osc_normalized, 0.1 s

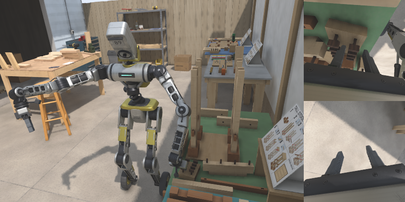R 623 -361 543, 21 35 -91, 65 65 40, 59. L 239 384 98, -57 10 -82, -17 -99 0, 44. Base. Camera 1385 605 1107, -87 -30 -40, -30 95 -7

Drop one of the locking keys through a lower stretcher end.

[0.000, 0.000, 0.000, 0.000, 0.000, 0.000, -0.07, -0.025, 0.004, -0.036, 0.000, 0.000, 0.000, 0.21, 0.000, 0.000, 0.000]
